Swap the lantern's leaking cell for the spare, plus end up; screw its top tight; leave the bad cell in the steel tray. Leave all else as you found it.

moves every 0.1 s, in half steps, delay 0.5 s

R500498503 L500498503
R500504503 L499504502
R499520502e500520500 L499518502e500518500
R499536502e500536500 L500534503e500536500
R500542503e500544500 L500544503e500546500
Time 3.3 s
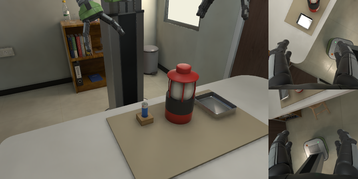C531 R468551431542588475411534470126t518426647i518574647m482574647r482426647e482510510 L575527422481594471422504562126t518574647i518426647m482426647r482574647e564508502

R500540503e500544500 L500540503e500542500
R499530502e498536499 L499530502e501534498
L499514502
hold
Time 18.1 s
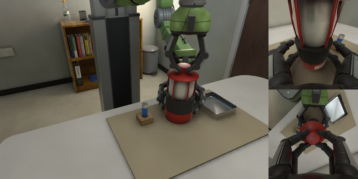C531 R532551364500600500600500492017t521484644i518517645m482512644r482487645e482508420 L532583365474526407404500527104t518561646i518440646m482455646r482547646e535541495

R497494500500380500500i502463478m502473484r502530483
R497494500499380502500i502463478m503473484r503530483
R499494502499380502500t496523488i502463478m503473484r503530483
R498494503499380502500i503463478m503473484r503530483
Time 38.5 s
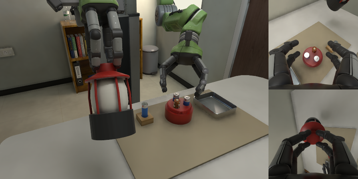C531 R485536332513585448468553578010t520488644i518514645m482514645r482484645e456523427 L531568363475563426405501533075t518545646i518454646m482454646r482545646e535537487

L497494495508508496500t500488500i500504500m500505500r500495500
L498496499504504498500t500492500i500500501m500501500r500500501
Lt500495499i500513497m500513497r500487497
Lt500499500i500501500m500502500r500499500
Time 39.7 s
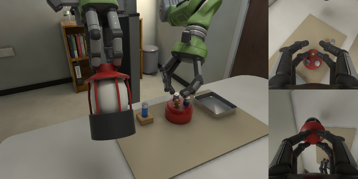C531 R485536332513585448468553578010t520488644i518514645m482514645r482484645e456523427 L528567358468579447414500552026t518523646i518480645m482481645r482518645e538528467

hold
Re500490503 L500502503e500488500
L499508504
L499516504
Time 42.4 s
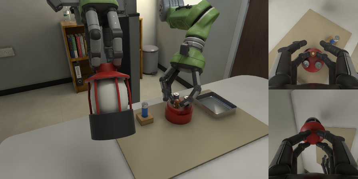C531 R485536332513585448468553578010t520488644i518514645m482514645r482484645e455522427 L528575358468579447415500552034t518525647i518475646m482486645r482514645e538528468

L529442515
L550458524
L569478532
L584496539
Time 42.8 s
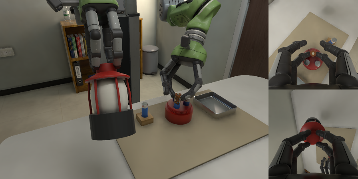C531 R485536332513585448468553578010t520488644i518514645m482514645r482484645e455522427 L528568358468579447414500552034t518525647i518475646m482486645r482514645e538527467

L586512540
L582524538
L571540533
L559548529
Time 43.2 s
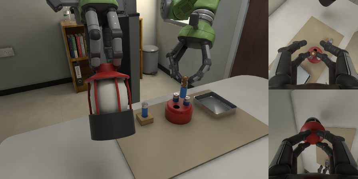C531 R485536332513585448468553578010t520488644i518514645m482514645r482484645e455522427 L533556360469579448414500552034t518525647i518475646m482486645r482514645e540525467

L542540521
L529528515
L514512508
hold
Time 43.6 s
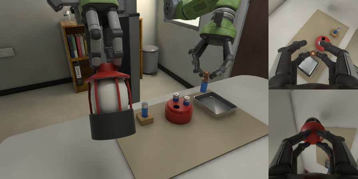C531 R485536332513585448468553578010t520488644i518514645m482514645r482484645e455522427 L549558367468579448415500552034t518525647i518475646m482486645r482514645e545527472

L499498502
hold
hold
hold
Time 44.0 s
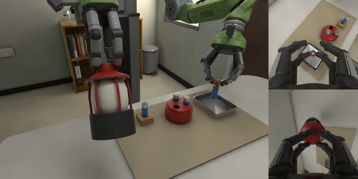C531 R485536332513585448468553578010t520488644i518514645m482514645r482484645e455522427 L561567373468579448415500552034t518525647i518475646m482486645r482514645e548528474

L500504503
L500512503
L499522502497500500500
L499526502
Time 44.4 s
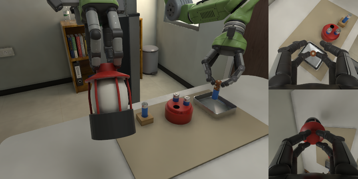C531 R485536332513585448468553578010t520488644i518514645m482514645r482484645e455522427 L562568373468579448415500552034t518525647i518475646m482486645r482514645e548528475

L500526503
L500520503
L499512502
L499506502
L500502503
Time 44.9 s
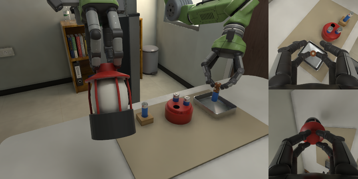C531 R485536332513585448468553578010t520488644i518514645m482514645r482484645e455522427 L562570373468579448415500552034t518525647i518475646m482486645r482514645e548529475

hold
hold
hold
L499498502500498500500m500507498r500493498
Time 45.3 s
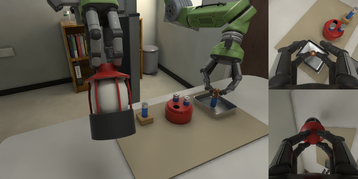C531 R485536332513585448468553578010t520488644i518514645m482514645r482484645e455522427 L562575373468579447415500552034t518525647i518475646m482486645r482514645e547529476

Lm500501500r500499500
L499496502t500501500i500499500m500499500r500501500
L499490502t500502500i500498500m500498500r500502500
L499474502t500503500i500497500m500498499r500502499
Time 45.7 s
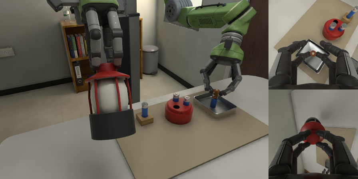C531 R485536332513585448468553578010t520488644i518514645m482514645r482484645e455522427 L562576373468579447415500552034t518525647i518475646m482486645r482514645e547529476

L494458501t500504500i500496500m500498500r500502500
L478452498t500502500i500498500m500497500r500503500
L458458492500502500500t500499500i500500501m500491501r500509501
L433472482t500499500i500501500m500491501r500509501
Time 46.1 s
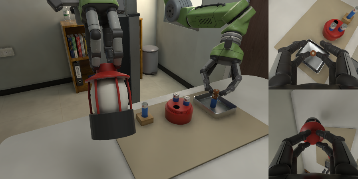C531 R485536332513585448468553578010t520488644i518514645m482514645r482484645e455522427 L562575373469579447414500551034t518525647i518475646m482485646r482516646e547529476

L412488476t500499500
L400498474m500496500
L398498474m500498500r500502500
Re501498498 L396498476e470506486
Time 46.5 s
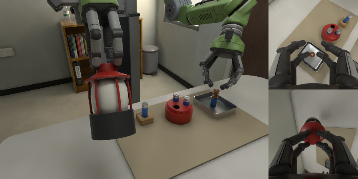C531 R485536332513585448468553578010t520488644i518514645m482514645r482484645e455522427 L560568373469579447414500551041t518529647i518471646m482482646r482518646e547529476

L398498474
L402500475
L406502476
L415512481
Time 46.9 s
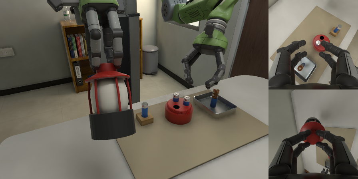C531 R485536332513585448468553578010t520488644i518514645m482514645r482484645e455522427 L545565368468579447414500552039t518528647i518472647m482474646r482526646e542528474

L430514485
L452512490
L471510495
L488504498
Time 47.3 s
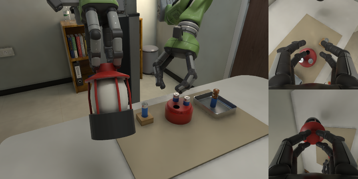C531 R485536332513585448468553578010t520488644i518514645m482514645r482484645e455522427 L521565361469579447414500552039t518528647i518472647m482473646r482527646e535528470

L498500503
hold
hold
L502504501
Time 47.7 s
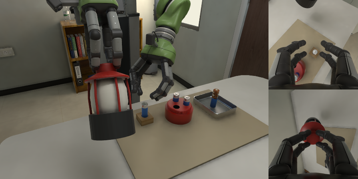C531 R485536332513585448468553578010t520488644i518514645m482514645r482484645e455522427 L506568357469579447414500552039t518528647i518472647m482473646r482527646e530527467

L502510501
L503516502
L502522504
L502524504
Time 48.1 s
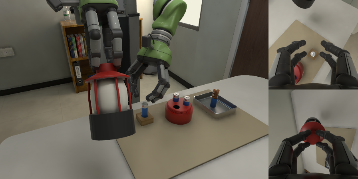C531 R485536332513585448468553578010t520488644i518514645m482514645r482484645e455522427 L504569357468579447414500552039t518528647i518472647m482473646r482527646e529527467

L502524504
L500516503
L500510503
hold
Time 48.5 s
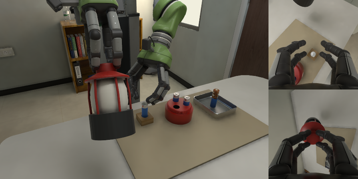C531 R485536332513585448468553578010t520488644i518514645m482514645r482484645e455522427 L504571356468579447414500552039t518528647i518472647m482473646r482527646e530527467

hold
hold
Lm500507502r500493502
Lm500513498r500487498
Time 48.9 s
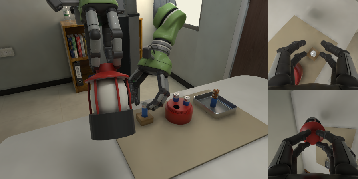C531 R485536332513585448468553578010t520488644i518514645m482514645r482484645e455522427 L504576357468579447414500552039t518528647i518472647m482473646r482527646e530528467

Lm500514497r500486497
Lm500515495r500485495
Lm500512496r500487496
Lm500513496r500487496
hold
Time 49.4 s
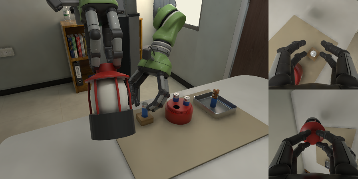C531 R485536332513585448468553578010t520488644i518514645m482514645r482484645e455522427 L504577357468579447414500552039t518528647i518472647m482474647r482527647e530528467

Lm500513495
Lr500487495
hold
hold
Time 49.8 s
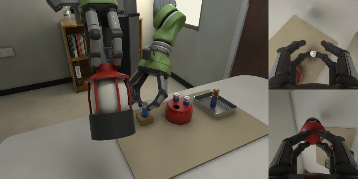C531 R485536332513585448468553578010t520488644i518514645m482514645r482484645e455522427 L504577357468579447414500552039t518528647i518472647m482485645r482515645e530528467

L500492503
L500482503
L506464502
L512450502
L526442503
L543440504
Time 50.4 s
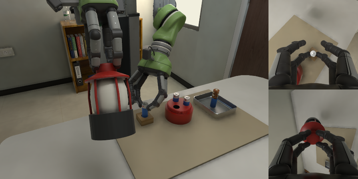C531 R485536332513585448468553578010t520488644i518514645m482514645r482484645e455522427 L504577357468579447414500552039t518528647i518472647m482486645r482515645e530528467

L563454504502500501500
L573470505
L573488505
L564498503
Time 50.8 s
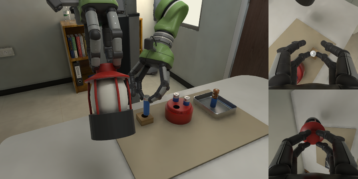C531 R485536332513585448468553578010t520488644i518514645m482514645r482484645e455522427 L506569357468579447414500552039t518528647i518472647m482486645r482515645e530527467

L544506502
L523510503
L509508505
L503504502
